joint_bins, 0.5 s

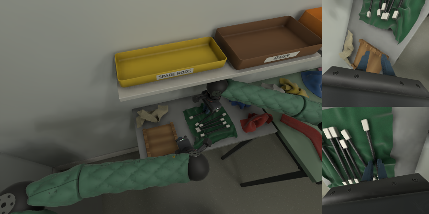R joints 81 36 -79 102 84 -97 -37, 780 -104 22, 0 0 -100, 98 20 0, 13. L joints 95 45 -96 139 53 -87 18, 615 87 74, 62 -5 -79, -78 -21 -59, 34. Torso joints 452. Base. Camera 417 211 748, 52 -9 -85, -21 -98 -3

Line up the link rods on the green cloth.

130 128 130 128 130 125 128 31 128 128 128 128 128 128 128 79 128 128 128 128
